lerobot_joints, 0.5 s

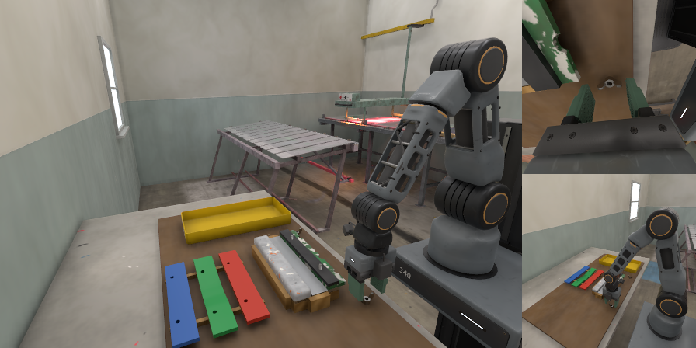R joints 1 11 141 0 29 -92, 346 -7 962, 0 0 -100, -100 -1 0, 51. Torso joints 563. Base. Camera 746 401 1404, -33 -89 -30, -93 36 -3
{"j1.pos": 1.5, "j2.pos": 10.7, "j3.pos": 140.7, "j4.pos": 0.2, "j5.pos": 28.6, "j6.pos": -92.1, "grip.pos": 55, "t1.pos": 563.5, "forward.pos": 0.0, "left.pos": 0.0, "turn_left.pos": 0.0}

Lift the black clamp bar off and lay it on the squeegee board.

{"j1.pos": 12.6, "j2.pos": 7.4, "j3.pos": 133.2, "j4.pos": 0.1, "j5.pos": 39.5, "j6.pos": -103.1, "grip.pos": 46, "t1.pos": 563.5, "forward.pos": -0.1, "left.pos": 0.0, "turn_left.pos": 0.0}
